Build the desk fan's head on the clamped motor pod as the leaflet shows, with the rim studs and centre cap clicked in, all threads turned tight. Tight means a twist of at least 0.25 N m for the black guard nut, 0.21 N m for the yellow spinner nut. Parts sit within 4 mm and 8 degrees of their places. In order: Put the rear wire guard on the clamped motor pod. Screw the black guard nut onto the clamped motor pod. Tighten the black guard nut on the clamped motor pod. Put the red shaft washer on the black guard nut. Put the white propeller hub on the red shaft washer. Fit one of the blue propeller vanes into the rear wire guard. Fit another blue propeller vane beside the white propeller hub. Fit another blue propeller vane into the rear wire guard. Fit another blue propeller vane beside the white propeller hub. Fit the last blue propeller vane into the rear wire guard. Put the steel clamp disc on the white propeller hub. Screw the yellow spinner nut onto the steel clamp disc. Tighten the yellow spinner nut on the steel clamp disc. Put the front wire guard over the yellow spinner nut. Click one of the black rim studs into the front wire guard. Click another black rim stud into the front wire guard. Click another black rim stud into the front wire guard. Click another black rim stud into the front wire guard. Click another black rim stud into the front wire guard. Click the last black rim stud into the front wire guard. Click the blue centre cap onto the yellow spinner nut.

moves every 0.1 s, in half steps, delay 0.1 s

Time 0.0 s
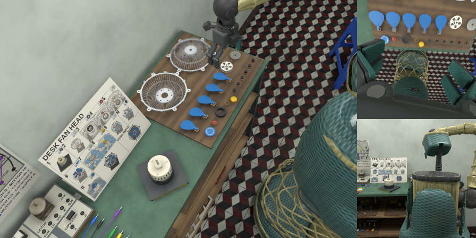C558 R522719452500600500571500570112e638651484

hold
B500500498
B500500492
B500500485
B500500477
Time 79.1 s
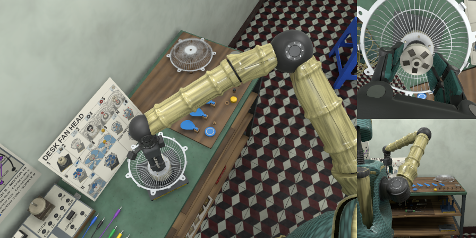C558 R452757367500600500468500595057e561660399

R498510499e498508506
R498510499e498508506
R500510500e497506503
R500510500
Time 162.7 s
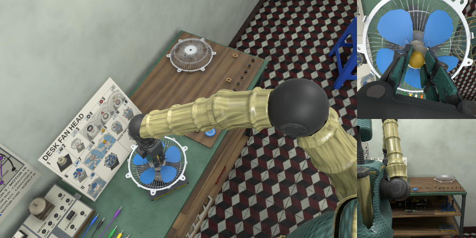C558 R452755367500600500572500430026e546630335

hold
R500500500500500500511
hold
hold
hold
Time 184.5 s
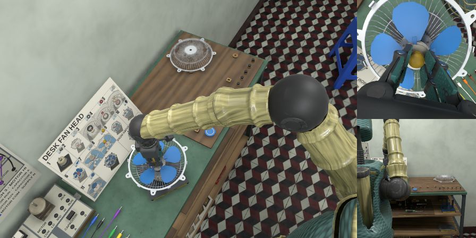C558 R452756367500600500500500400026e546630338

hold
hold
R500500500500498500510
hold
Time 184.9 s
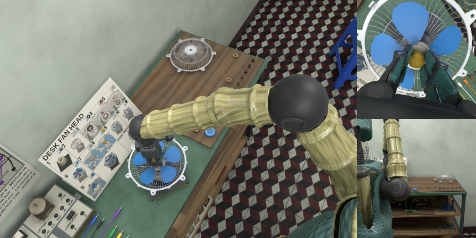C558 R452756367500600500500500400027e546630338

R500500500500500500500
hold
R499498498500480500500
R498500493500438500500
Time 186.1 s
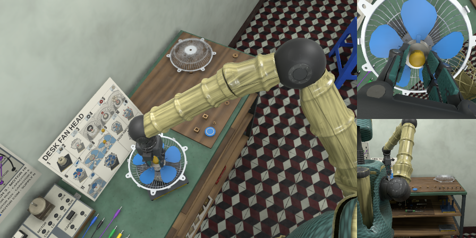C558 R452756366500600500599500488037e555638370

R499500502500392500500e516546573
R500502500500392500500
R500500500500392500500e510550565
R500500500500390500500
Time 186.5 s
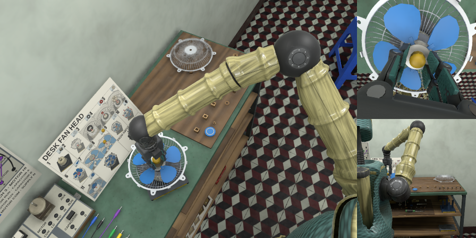C558 R452756366500600500568500573037e559647385

R500502500498392499500e507550554
R500500500501392498500e504552551
R500500500501390498500
R500500500500390500500e505548541
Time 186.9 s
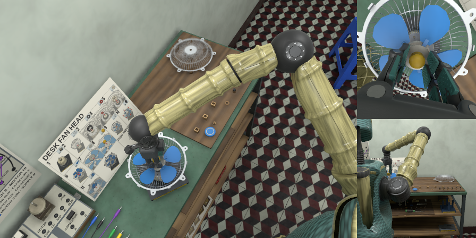C558 R452756366500600500503500600037e561658398

R500502500500392500500
R500502500500392500500e502548536
R500500500500392500500
R500500500501392498500e500546529
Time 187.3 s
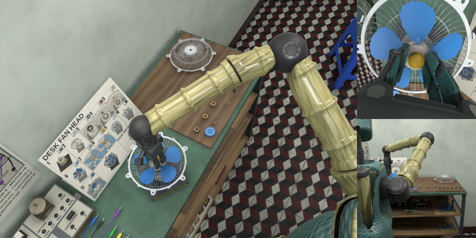C558 R452756366500600500421500561037e562668406

R501500498501392498500
R500502500498392499500e499544525
R500500500498396499500e500542523
R500502500500398500500e498540520
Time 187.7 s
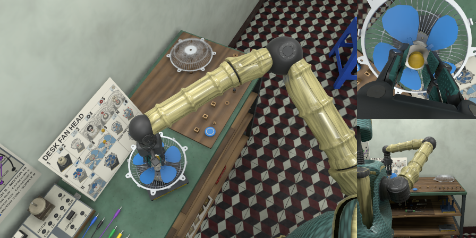C558 R452756366500600500401500484037e562678412

R501500498500406500485
R501500498500442500500
hold
hold
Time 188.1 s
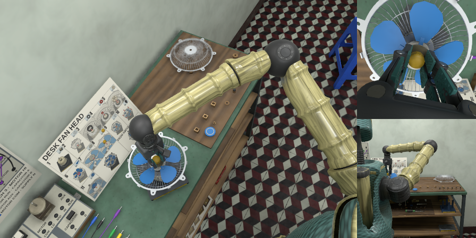C558 R452756366500600500424500435027e561684415

R498500499500510500500e499504502
R498500499500548500500e499490496
R498500499500586500500
R498500499500602500500e501464482
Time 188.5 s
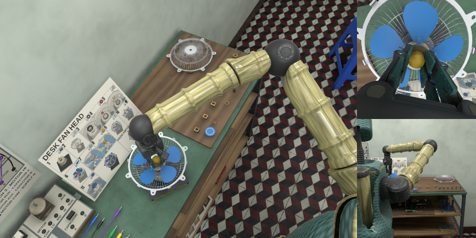C558 R452756366500600500411500455026e561683415

R499500498502606501500
R499500498502608501500e500460477
R499500498502608501500
R499500498500608500500e500458473
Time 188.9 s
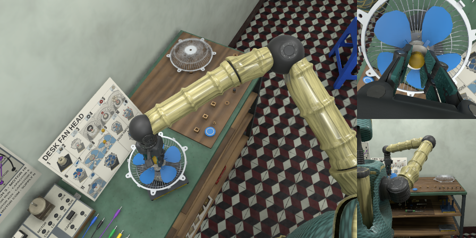C558 R452756366500600500403500523026e561675411

R499500498500608500500
R499500498502608501500e498454466
R499500498502610501500
R499500498500610500500e497452460
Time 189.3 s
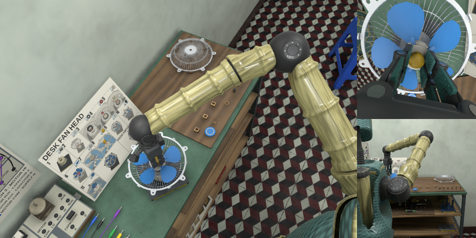C558 R452756366500600500451500587026e561665404

R499500496502608501500e496454457
R499500496502608501500
R499500496500608500500e491450447
R499500496500608500500e491452445
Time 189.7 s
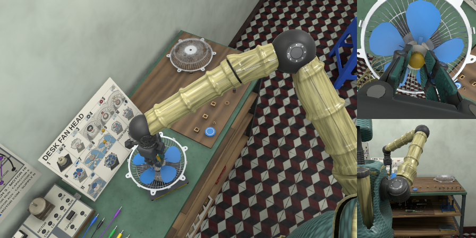C558 R452756367500600500541500591026e560655395

R499498496500608500500e488452440
R500498494500608500500
R498498493500608500500e485456431
R498498493501606498500
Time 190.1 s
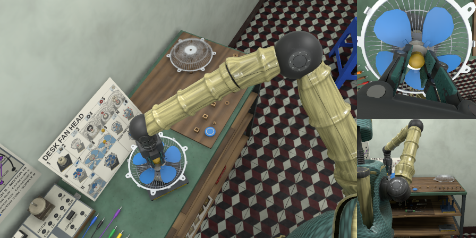C558 R452756367500600499595500531026e558644382

R498498493501608498500e481460423
R498498491501610498500
R496498491501608498500e475468414
R497498489501606498500e475474414
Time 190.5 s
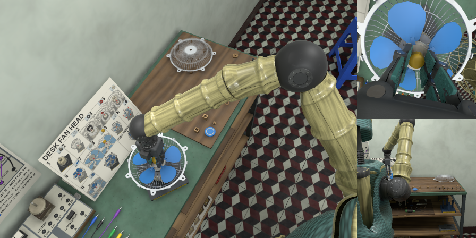C558 R452756367500600499587500451026e555636366

R497498489501604498500e475478415
R497498489500570500500
hold
R498498491
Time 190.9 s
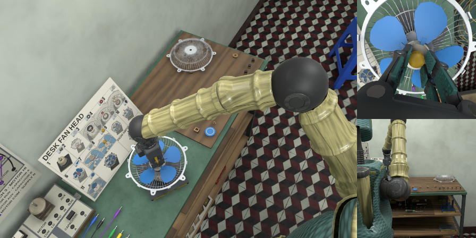C558 R452756367500600501545500411027e550631350

hold
R498498491498500499490
R500498492
R500498492498504499500
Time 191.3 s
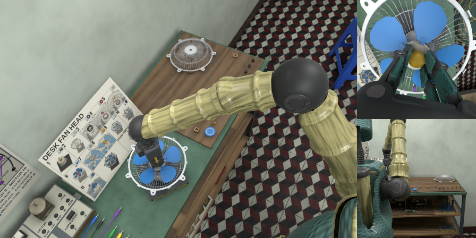C558 R452756367500600501544500410026e550631349

R500498492498526499500
R501498490498548499500
R499498489500540500500
hold
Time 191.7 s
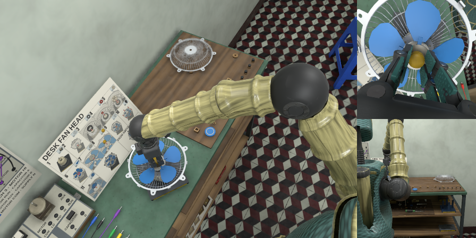C558 R452756367500600500524500403027e549631345

hold
R501500498500500500500
hold
hold
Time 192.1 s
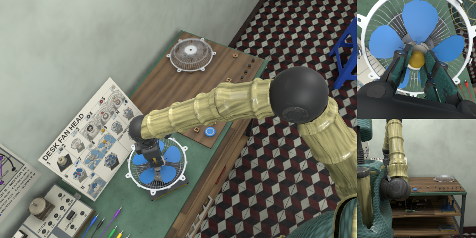C558 R452756367500600501522501402026e548630343

hold
R500500500
hold
hold
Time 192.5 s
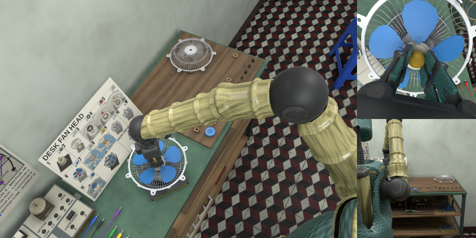C558 R452756367500600501522501402026e548630343

hold
hold
R500500500500500500510
hold
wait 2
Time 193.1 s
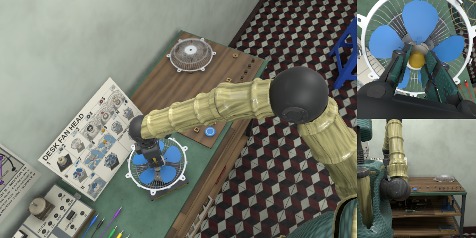C558 R452756367500600501522501402036e548630343

R499486496500502500519
R500466492498502499500
R500448492
R499440496
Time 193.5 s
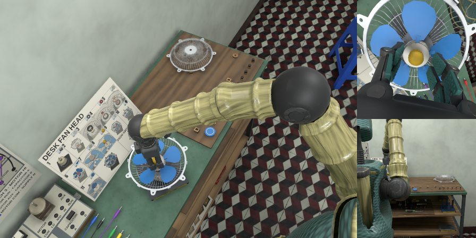C558 R452753367500600500521500402055e549629342

R501452498e521486498
R500478500
hold
hold
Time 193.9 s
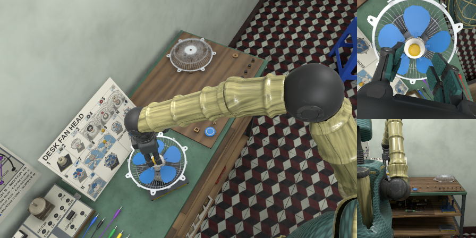C558 R452743366500600500521500402055e553626341

hold
hold
R498500499499500502500
R495502496497498503500
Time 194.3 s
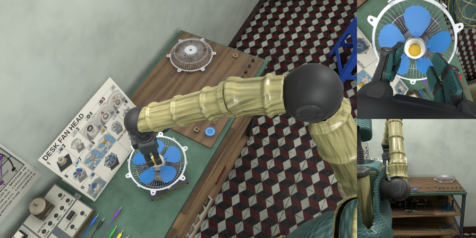C558 R452744366500600500521500402055e553627341

R491502495494494505500e500502508
R489502495494492507500e500502508
R485502494493492508500e502504513
R481502492493490510500e503506520
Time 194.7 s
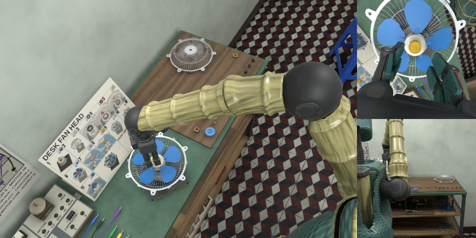C558 R450744365498600497524498403055e553627343

R477502493490488512500e501506523
R473502492490486514500e500508527
R469504491489484517500e502510530
R467502490488484519500e503510532
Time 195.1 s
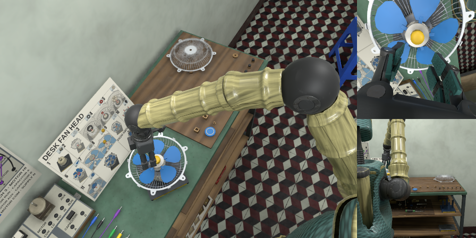C558 R445745364489599489533494406055e553628348

R464498494487484521500e506512537
R462496495489482524500e505514539
R459496498490482526500e507514542
R458492502490484528500e507516546
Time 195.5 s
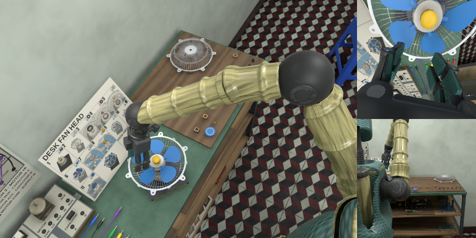C558 R438745362478595480544492411055e554631355

R457492506491484531500e507518548
R455490512492486533500e509520548
R454488516496488536500e510522551
R454486522498488535500e511524553
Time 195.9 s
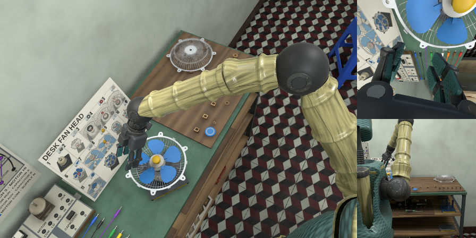C558 R427743363459586469558498418055e555635364

R456484529500490535500e511526555
R458484538502494536500e513528556
R459486546506496537500e515532556
R461486553508498536500e515534556
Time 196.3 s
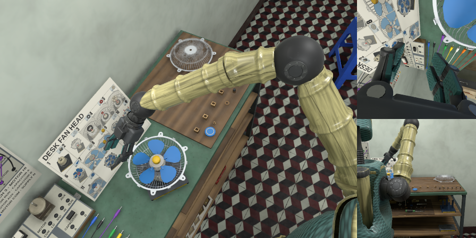C558 R418740369441573466562514423055e556640375

R465490561511502533500e515536556
R470492568514504531500e517536557
R476498576514508529500e519540558
R482502584517510526500e519540558
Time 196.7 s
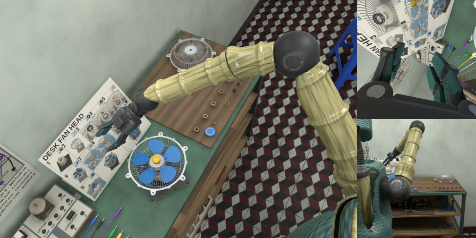C558 R410738382425560471557535425055e559648386

R487508588520512523500e521542556
R492512590520512516500e522544554
R500520594521514513500e522546554
R507524598522516509500e524544553
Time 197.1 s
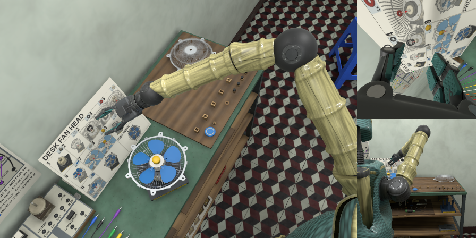C558 R407739401415550485544553428055e562656398

R514530600524516505500e527546552
R522528609523518500500e530546548
R530526617523520499500e535542546
R540522626524520495500e537540544
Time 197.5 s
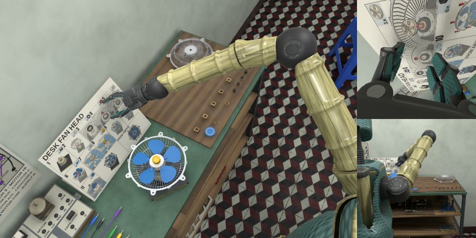C558 R409745423412548503534566433055e567665408

R548528627522520488500e538540540
R558532628522522483500e540540541
R563538619520518483500e541540539
R565534605516514482500e538536534
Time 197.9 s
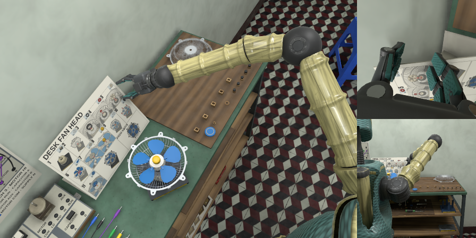C558 R420752450418552524530575441055e575674417

R568540595513514479500e537536532
R570542587511512476500e536532527
R571544579509508478500e533530524
R570544568507506477500e531528522
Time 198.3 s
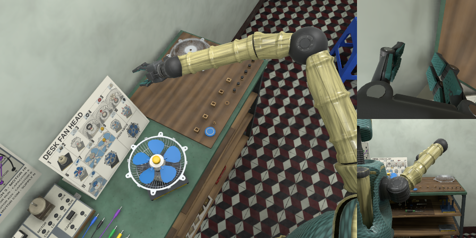C558 R434760472430561537537575445055e584681424

R566540559505506476500e528526519
R564538550502504478500e527524516
R560536543499502481500e527522514
R558534536499500481500e523520513
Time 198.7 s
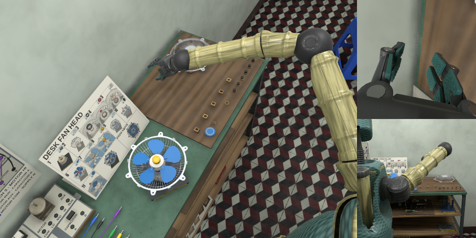C558 R449769485442571541547570446055e591688428

R554534530499500483500
R547530526498500485500
R542524521498498487500
R537520517497498489500
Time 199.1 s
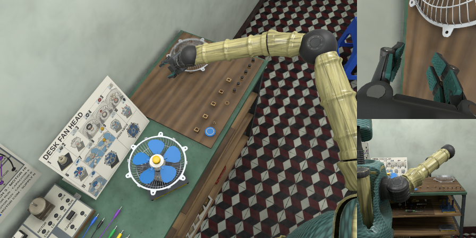C558 R461777493451578540556563446055e596691431

R531518513496498491500
R522514509498500491500
R517510505498500493500
R512504503
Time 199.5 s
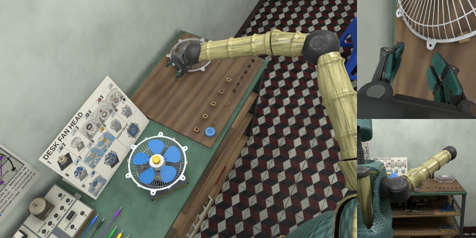C558 R467781496456582538561558445055e598694432

hold
hold
hold
hold
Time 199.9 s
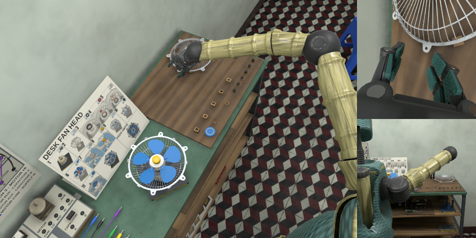C558 R469782496458583537562556445055e599694432

hold
R507514496511500512460
R513528491522500523460
R515530486522498525460e526484497
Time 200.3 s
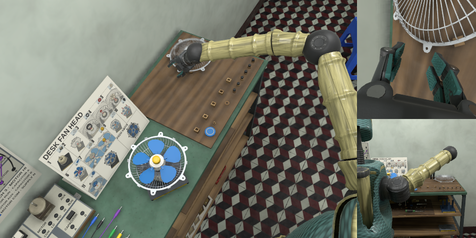C558 R470783496455580540560560447055e600693432

R511524484517496520468e531510507
R508522488516498517500e551556523
R506518495519500522500e568594532
R504512501522500525500e571606529
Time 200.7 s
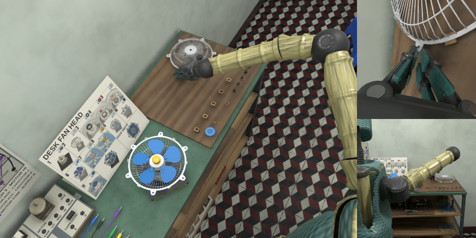C558 R472789494443565550550576458009e608697434

R501506502522500523500e560602522
R499500502519500520500
R500500500511500514500
hold
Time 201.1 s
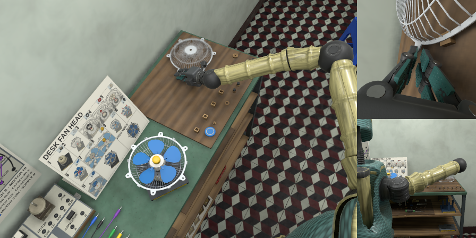C558 R472790494434547558536588469009e620716439

hold
R500498500
hold
R500504500502500501500
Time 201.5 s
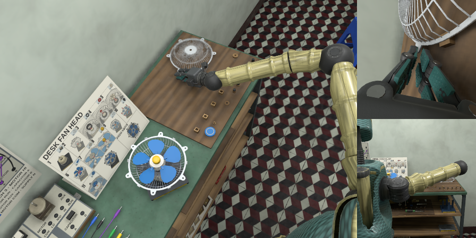C558 R473790494433544559534590471009e621719439

R498508501
R495506503
R494502507
R491502508
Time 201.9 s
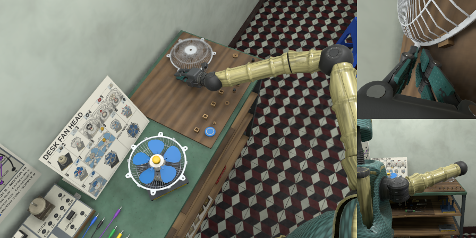C558 R472791495432544559533590472009e621720440

R492502506
hold
hold
R498502501500500500491
